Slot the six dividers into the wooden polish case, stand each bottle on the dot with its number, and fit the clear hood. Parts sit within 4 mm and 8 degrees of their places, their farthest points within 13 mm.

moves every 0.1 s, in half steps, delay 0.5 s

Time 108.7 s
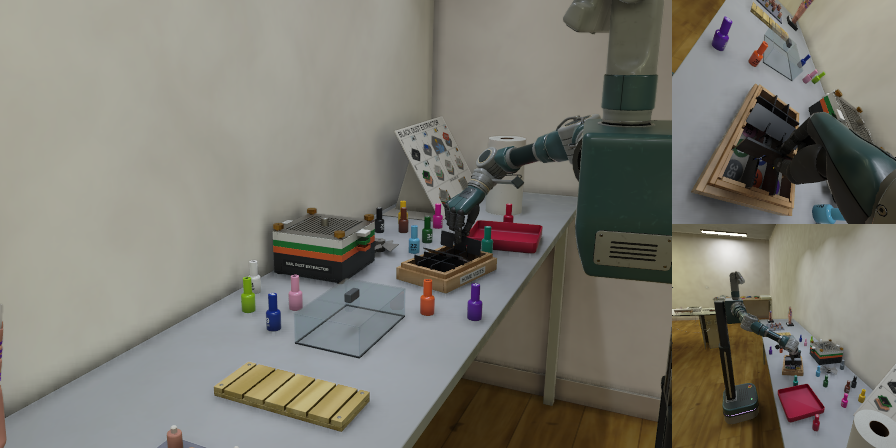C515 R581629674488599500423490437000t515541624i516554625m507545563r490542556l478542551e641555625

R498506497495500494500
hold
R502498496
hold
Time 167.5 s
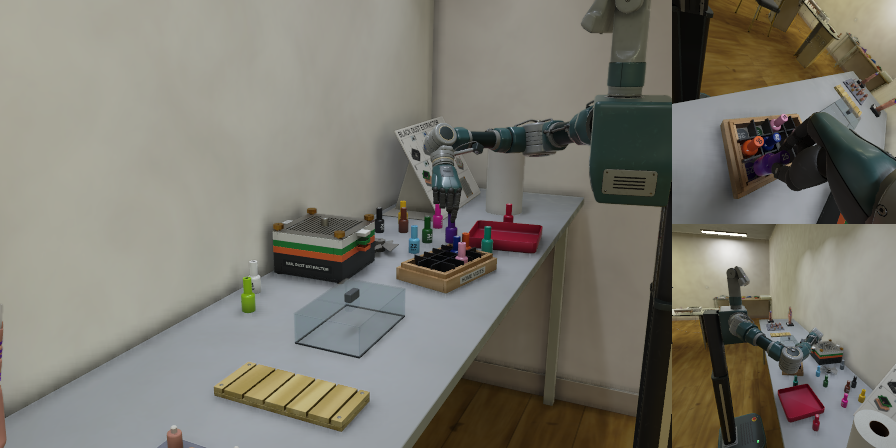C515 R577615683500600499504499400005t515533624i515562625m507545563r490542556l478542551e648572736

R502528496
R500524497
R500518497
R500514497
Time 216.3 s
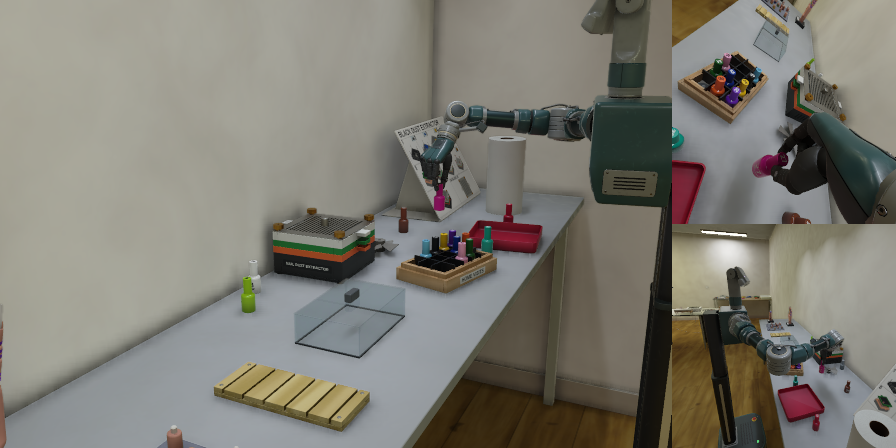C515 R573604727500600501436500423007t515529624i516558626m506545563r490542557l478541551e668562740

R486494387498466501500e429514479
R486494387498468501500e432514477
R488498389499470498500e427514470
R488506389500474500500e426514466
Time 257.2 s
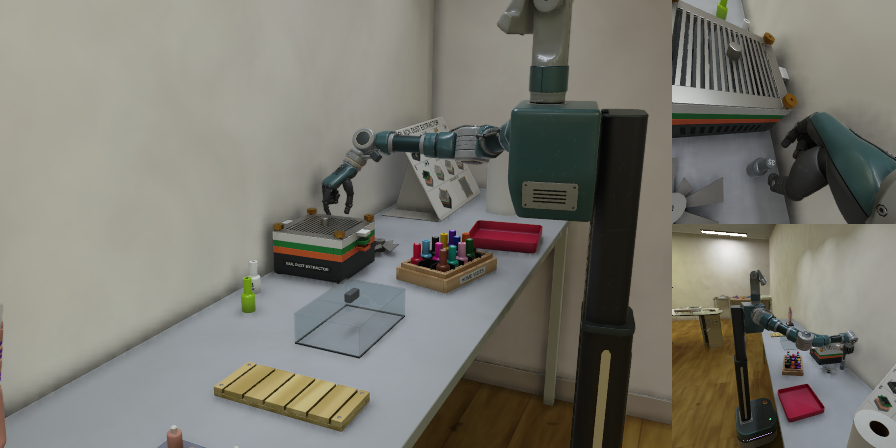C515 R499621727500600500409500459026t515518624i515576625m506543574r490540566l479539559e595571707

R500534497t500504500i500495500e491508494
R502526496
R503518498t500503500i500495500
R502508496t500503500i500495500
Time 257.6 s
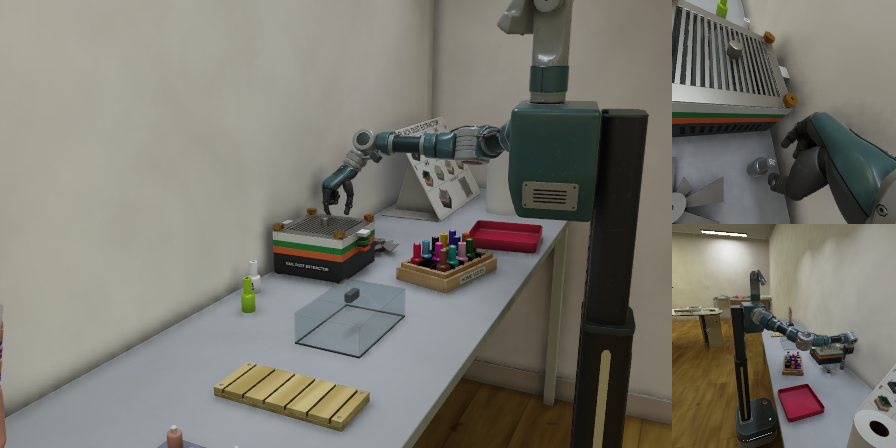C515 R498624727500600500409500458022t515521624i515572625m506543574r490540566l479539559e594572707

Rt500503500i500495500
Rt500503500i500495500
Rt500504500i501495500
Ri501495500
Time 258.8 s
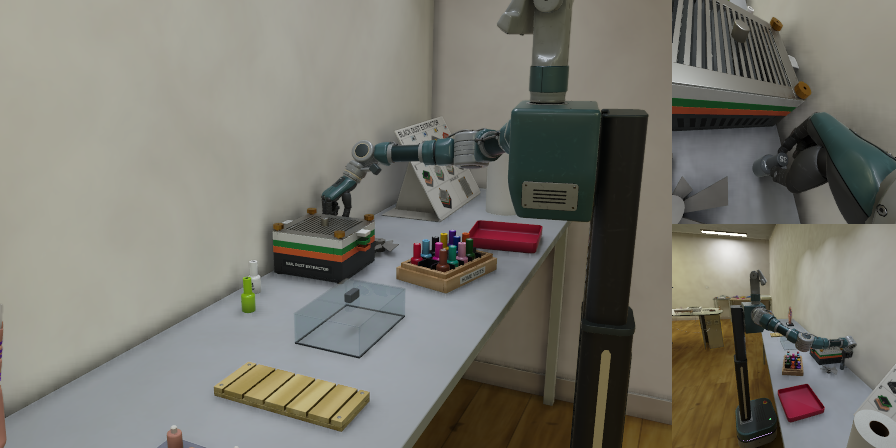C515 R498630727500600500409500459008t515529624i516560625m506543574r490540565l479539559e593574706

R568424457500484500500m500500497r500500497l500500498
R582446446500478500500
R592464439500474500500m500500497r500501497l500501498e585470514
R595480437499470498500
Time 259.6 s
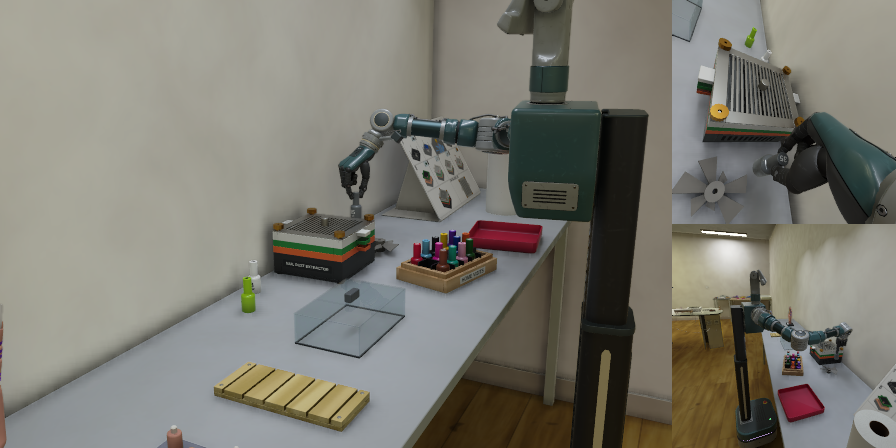C515 R514606717500600501416500446006t515530624i516559625m507544567r490540559l479540554e610565712

R599490436500460500500
R598490437499460498500r500501499l500500499
R598492437499460498500
R598492437497462500500
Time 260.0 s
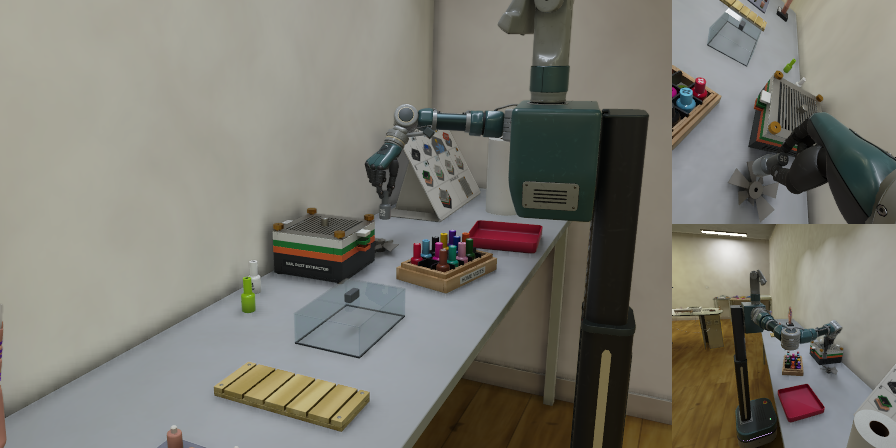C515 R535603704499600501431500428006t515530624i516559625m507544564r490541557l479541552e628558713

R599492436497464500500
R599492436499468498500e567452465
R598494437499470498500
R589502441497476500500
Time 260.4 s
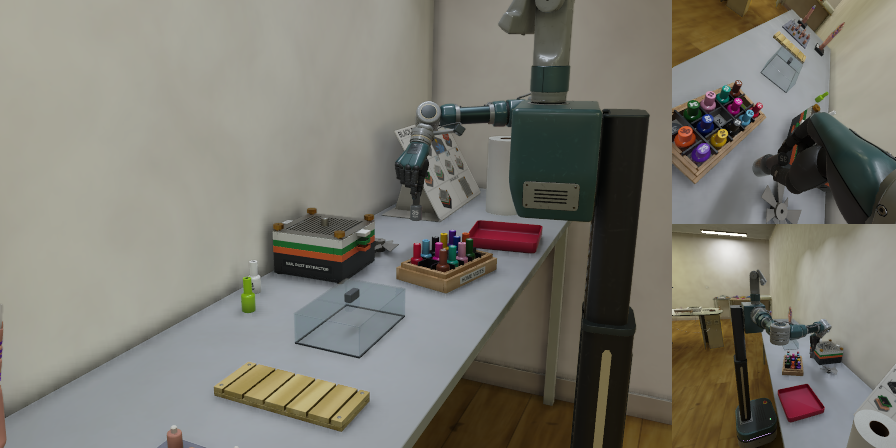C515 R558601690499600501458501409007t515530624i516559625m507545563r490542556l478542551e647546709

R576518451500480500500
R554544465500488500500
R532562479499494498500
R514560489
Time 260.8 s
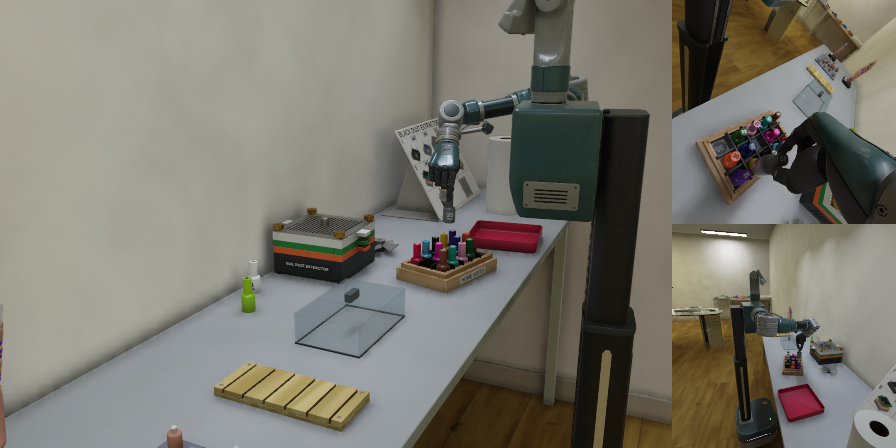C515 R579600677499600501481500402007t515530624i516559625m507545563r490542556l478542551e660535702

R505546496
R500524497
hold
hold
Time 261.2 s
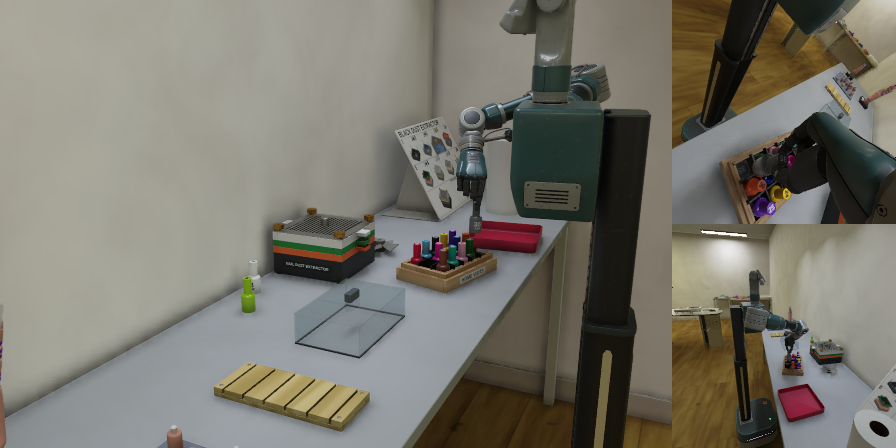C515 R591606670499600500490500401007t515530624i516559625m507545563r490542556l478542551e666530697

R499498498
R499500498
R499506498
R500514500
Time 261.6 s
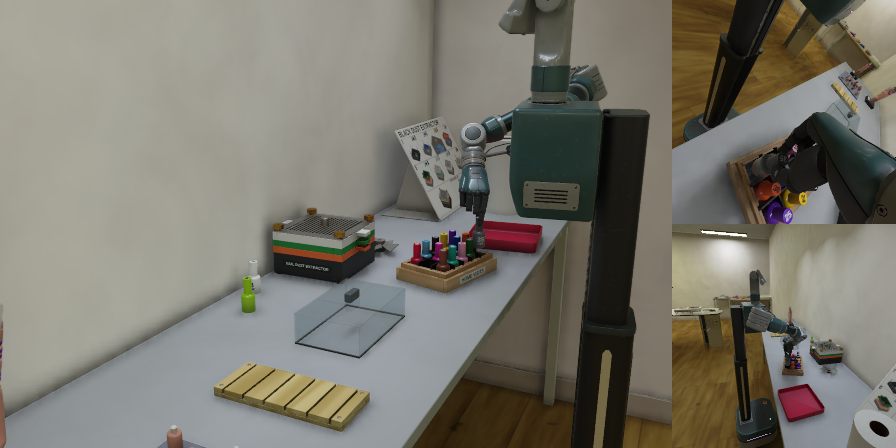C515 R592614669499600500491500400007t515530624i516559625m507545563r490542556l478542551e664531698

R500522500
R500530500499498498500
R499534498
R499532498500500500500
R500528497
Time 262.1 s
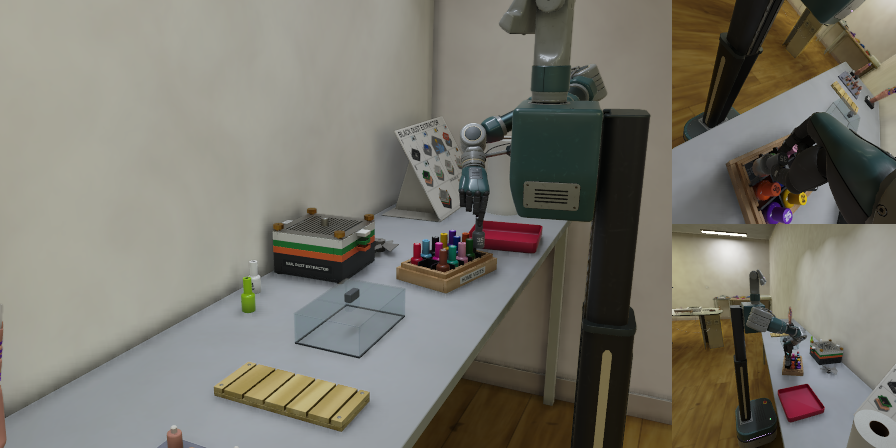C515 R592615669499600500490500400007t515530624i516559625m507545563r490542556l478542551e663531699

R500526497
R500520497
R500514497
R500506497
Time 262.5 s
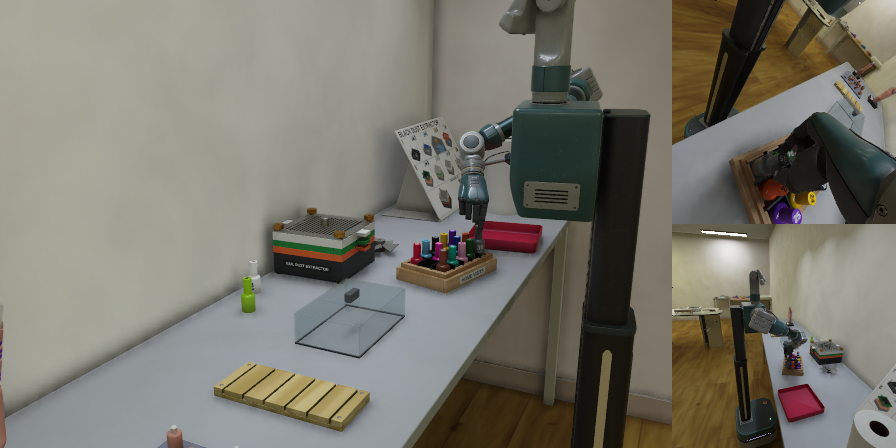C515 R592620670500600499491499400007t515530624i516559625m507545563r490542556l478542551e661533701

R500502497
hold
hold
Rt501507498i501493498
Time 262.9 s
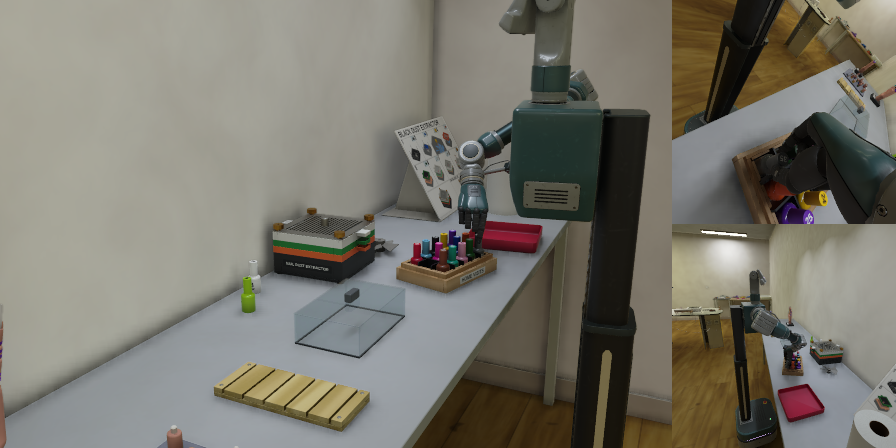C515 R592626670500600499491499400007t515530624i516559625m507545563r490542556l478542551e659535703

R500500497t501500500i500499500
R500498497t500499500i500501500
Rt500499500i500502500
Rt500498500i500502500
R499498498t500497500i500503500
R499494498t500492500i500510500m500500502r500500503l500499503
R499486498t500489500i499513500m500499507r500499504
R496462495t500492500i499511500r500498507l501498506
R491440492t500496500m500500506l501499503
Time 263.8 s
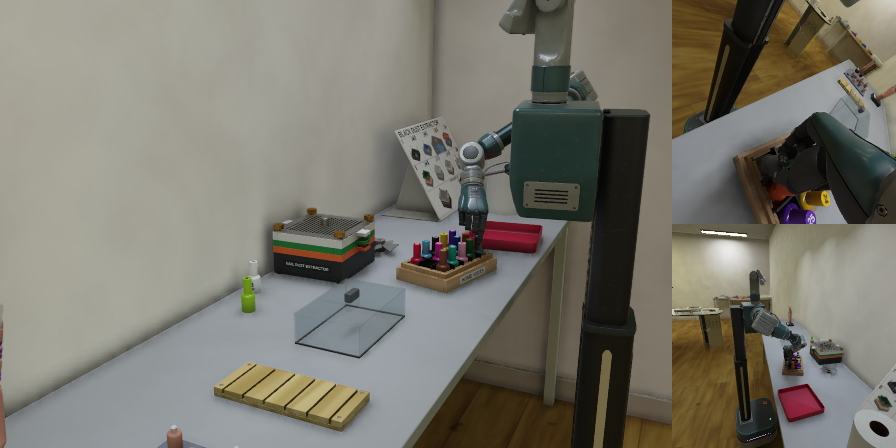C515 R592627670500600499491499400010t515528624i516561626m507545563r490542556l478542551e659535702

R475434484500502500500m500500505r500500504
R455442476500504500500r500500502l500500502
R426462468500508500500r500500502
R406482458500510500500r500500502
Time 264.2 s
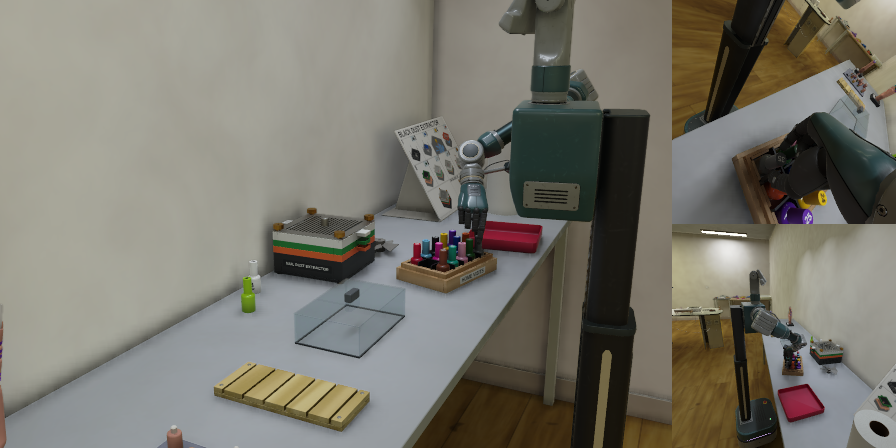C515 R592623670500600499491499400025t515518624i515574626m507544569r490541560l478540554e660534702

R395494453498514501500r500500502l500500502
R394498452498516501500
R394498452500516500500
R396498450500516500500l501500501
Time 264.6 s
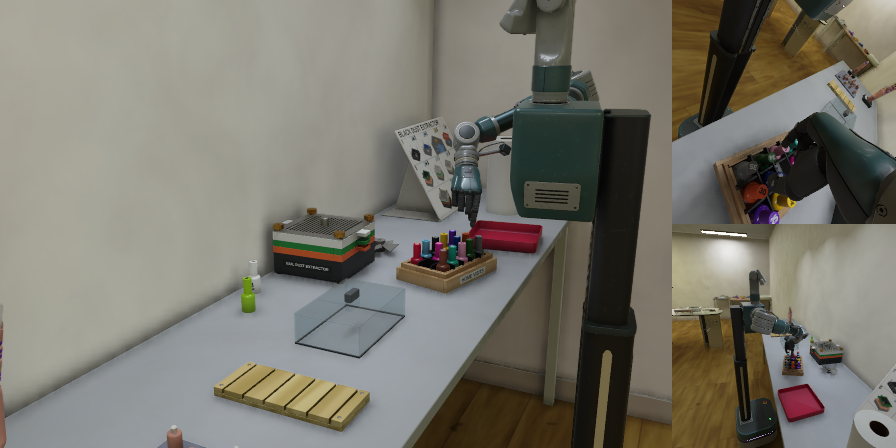C515 R583611665500600500488500401027t515517624i515576626m507544574r490541564l478539557e657537703

R396498450500518500500
R396498450501520502500e394550499
R397498452501520502500
R399500451501520502500
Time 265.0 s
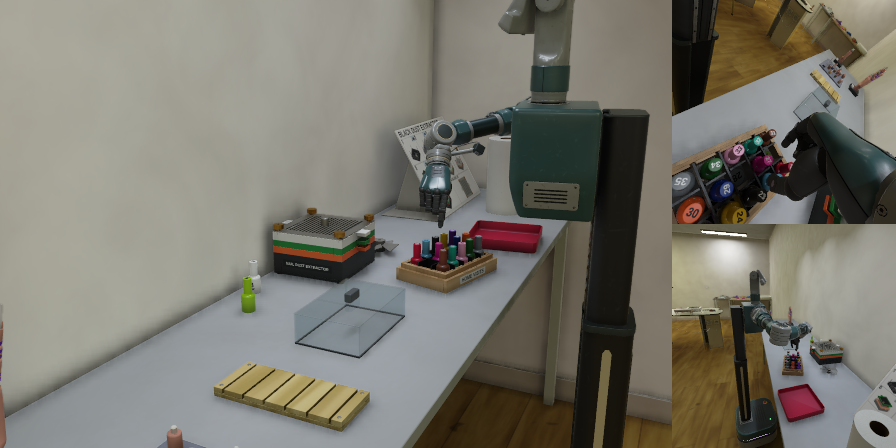C515 R563610657500600499479499402027t515517624i515576626m507544574r490541566l478539559e643550710

R399500451500520500500
R397498452501520502500
R397500452501520502500
R398500454501520502500
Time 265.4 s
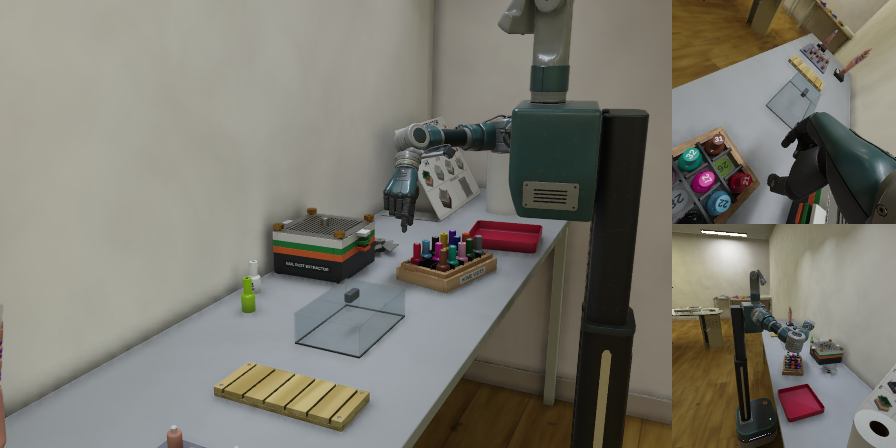C515 R538610646500600500465500406027t515517624i515576626m507544574r490541566l479539560e613567712

R398498454501520502500e412504459
R398500454501520502500
R397500452501520502500
R397500452500520500500
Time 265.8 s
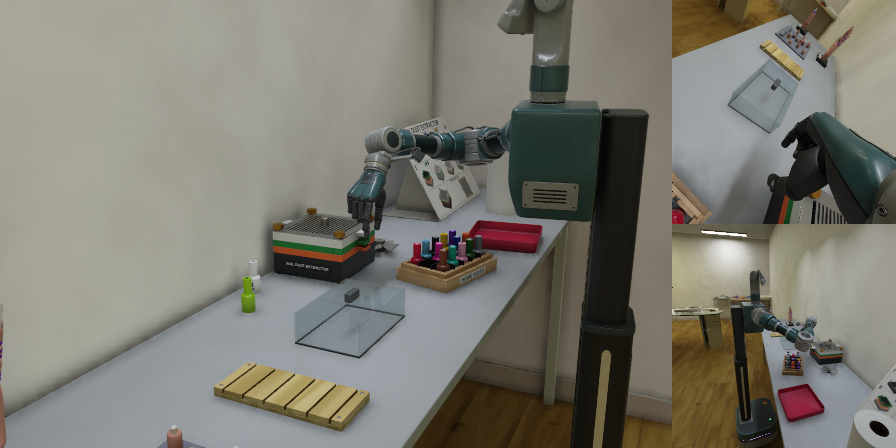C515 R515610636500600500452500412027t515517624i515576626m507544574r490541566l479539560e591573705

R397498455501520502500
R398500456501518502500
R397500455501516502500
R397502455501514502500
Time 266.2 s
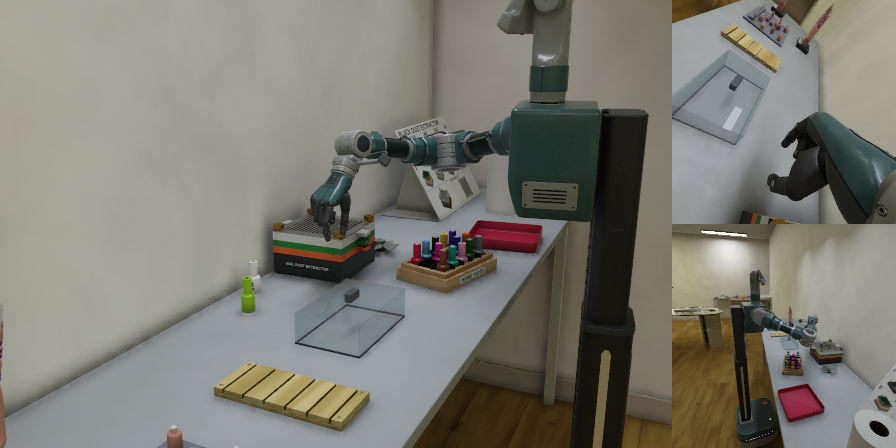C515 R493609626500600500440500420027t515517624i515576626m507544574r490541566l479539560e571574694

R399506455501512502500
R407514459500512503500
R426530468500510503500
R450550480501506502500
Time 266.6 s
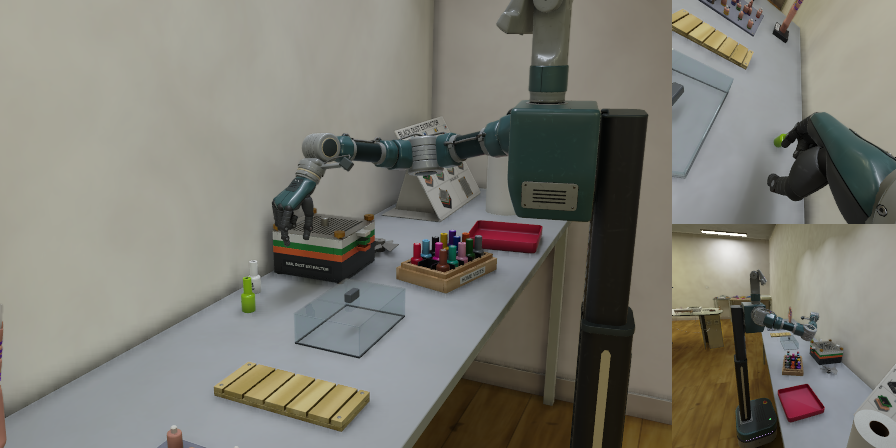C515 R474609617501600500431501428027t515517624i515576626m507544574r490541566l479539560e558573683

R473554490
R489546498
R498526501
hold
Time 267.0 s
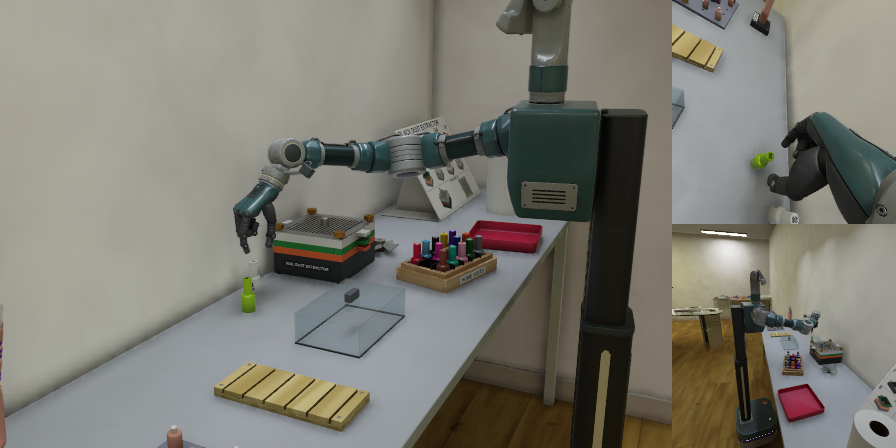C515 R451612607501600500424500435027t515517624i515576626m507544574r490541566l479539560e542570659

hold
hold
hold
hold
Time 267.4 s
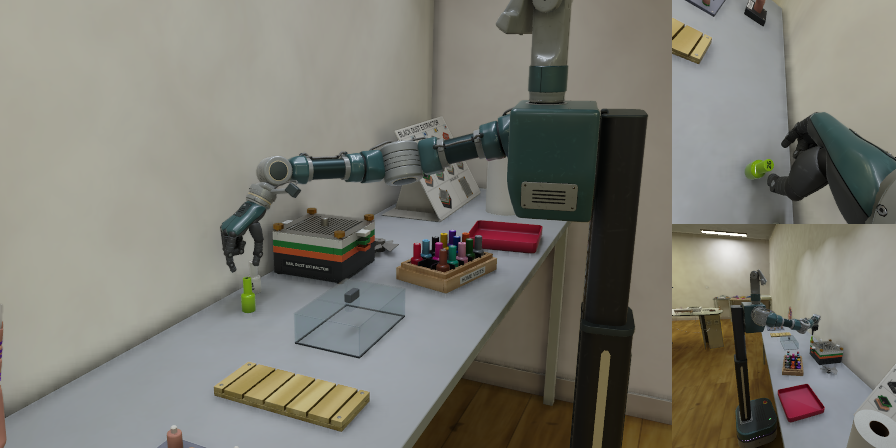C515 R447621606501600500423500436027t515517624i515576626m507544574r490541566l479539560e541573652

hold
R504500499
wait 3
R505514496t500503500i500496500e499500498
R505528496t500505500i500494500
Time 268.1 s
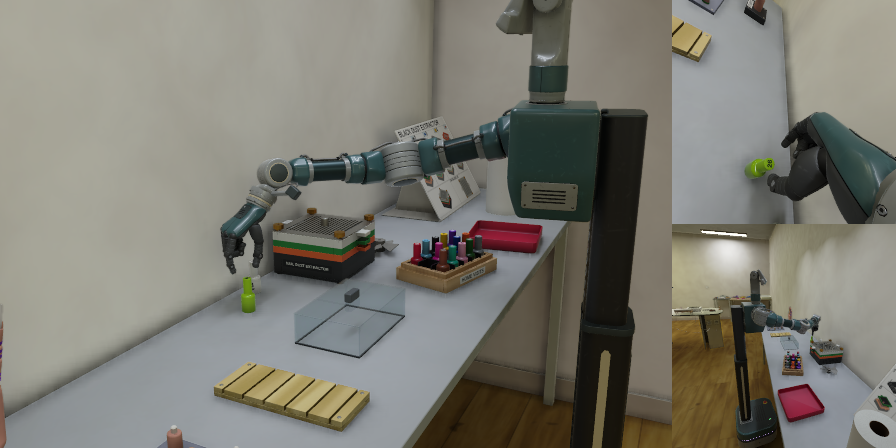C515 R447621606500600500423500436027t515517624i515576626m507544574r490541566l479539560e541573653

R503534498501502502500i500494500
R504532495t500504500i500494500
R505528496t500504500i500494500
R503518498500500500500t500504500i500493500
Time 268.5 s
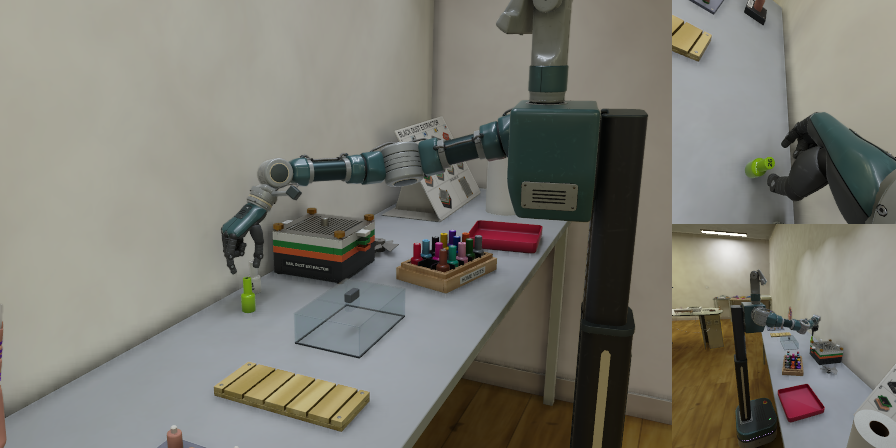C515 R447621606500600500423500436027t515517624i515576626m507544574r490541566l479539560e541573653

R502510499t499504500i500493500
Rt500504500i501493500
Rt500504500i501493500
Rt500504500i501493500
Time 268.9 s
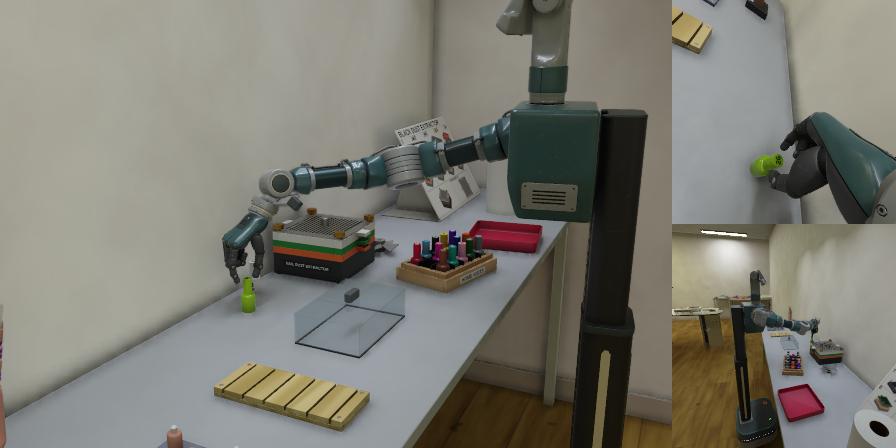C515 R447628606500600500423500436019t515522624i515568626m507544574r490541566l479539560e542576653

Rt500501500i500497499
Rt500507498i501493497m500500499r500500499l500500499
Rt501513496i502488495m500500497r500500497l500500497
R503496498t501516495i502486494
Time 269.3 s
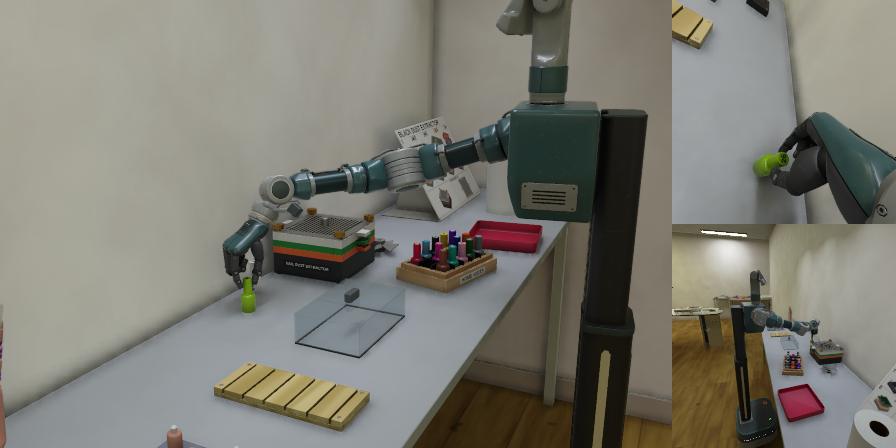C515 R447630606500600500423500436011t515526624i515561626m507544574r490541566l479539560e542577652

R503480498m500500497r500500497
R504460499i503485495m500500497r500500497l501501498
R511436502m500500497l501501498
R521418504500498500500m500500497r500500497l501501498
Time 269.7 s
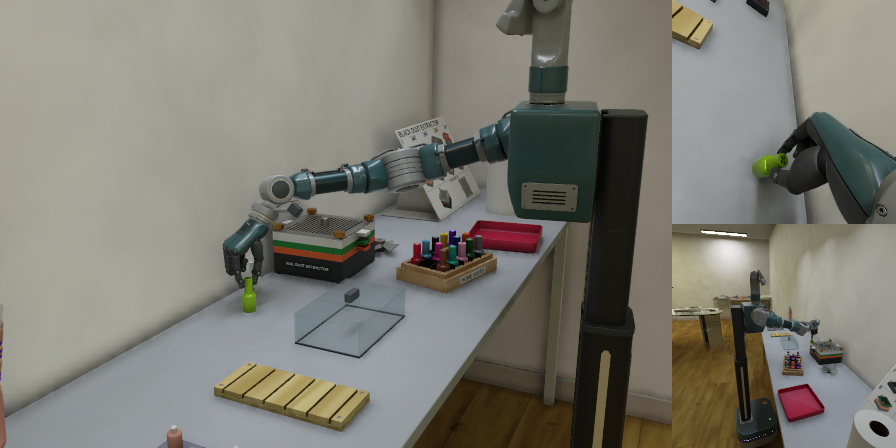C515 R447630606500600500423500436008t515528624i516558626m507544573r490541566l479539559e542577652

R541414512500494500500m500500497r500500497l500500498
R564426519500490500500e527478572
R584446529500488500500t503514497m500500497r500501497l500500498
R597464533499484498500
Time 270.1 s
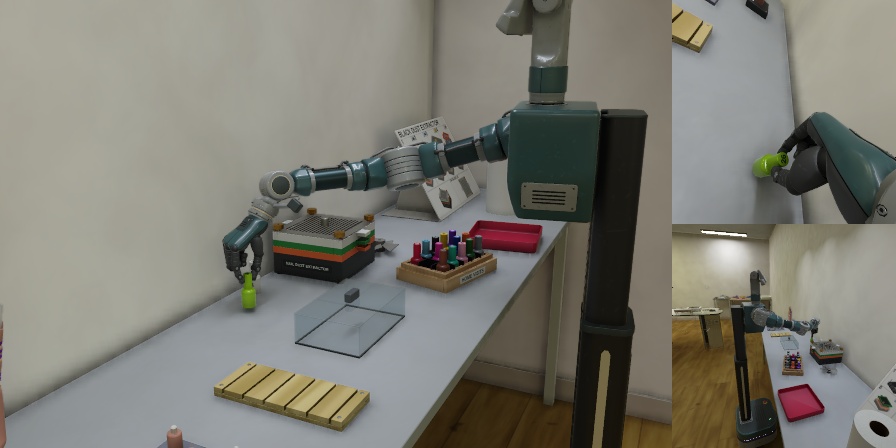C515 R448625606500600500423500436007t515529624i516558626m507544569r490540562l479540556e542574655

R601482535499480498500
R602492534499478498500i501485494m500501498r499501498l500501498
R602496533500478497500
R604496532500476497500
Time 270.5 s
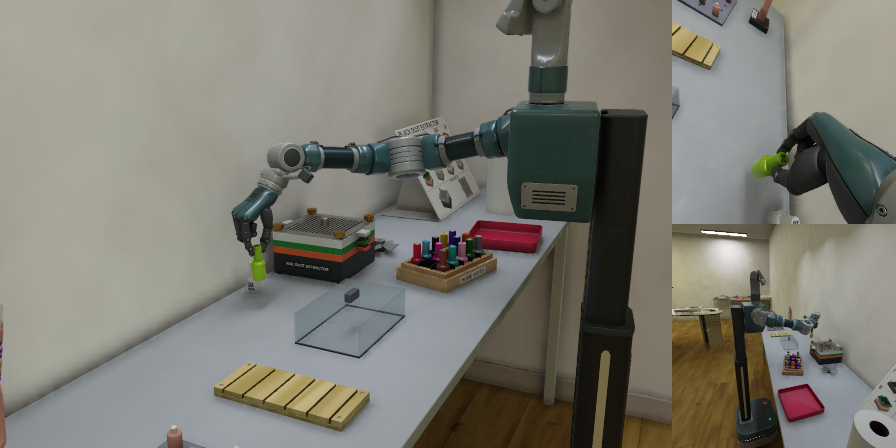C515 R455610609499600500425500433007t514529624i517558626m507544566r490540559l479540554e545570665

R604496532499474498500e569504559
R602498534499474498500e572500556
R603498535500474500500e573498551
R603498535500474500500e577498547
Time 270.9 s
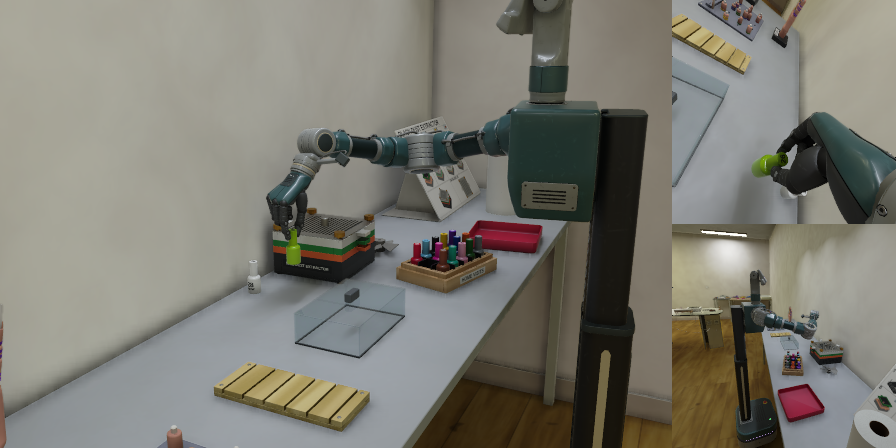C515 R476605617499600500435499424007t515529624i517557626m507544564r490541557l479541552e557572683

R602498534499474498500
R602498534500474497500
R602498534500474497500
R602496534499476498500
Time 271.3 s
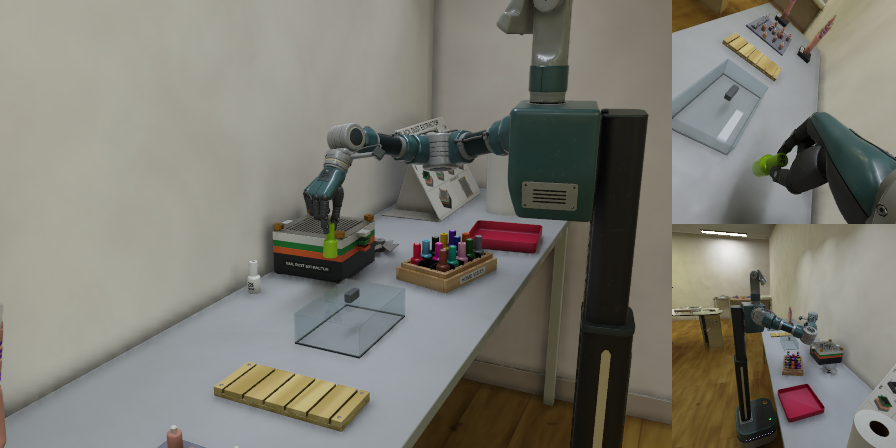C515 R500604625499600500451499413008t516528625i516557626m507545563r490542556l478542551e576573698

R603496535499478498500
R603498535499480498500
R599502533500482500500
R593510531500484500500
